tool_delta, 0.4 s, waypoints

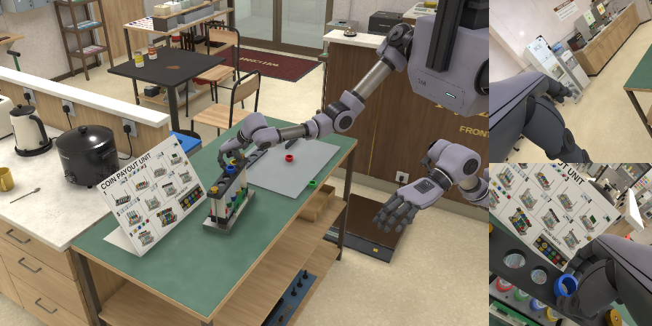R -77 912 1411, 1 100 0, -92 1 38, 30, tips 15 24 124, 22 69 125, 5 68 125, -12 43 55, -28 40 51. L 375 749 884, -32 94 -11, 85 33 42, 96, tips 15 12 123, 26 -105 124, 5 -106 125, -16 -106 122, -40 -102 103. Base. Camera 1116, -1 53 84, 100 3 0

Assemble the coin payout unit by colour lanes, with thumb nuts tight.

R500500503499500499502t500499500i500501500m500501500r500499501l500500500 B499500500
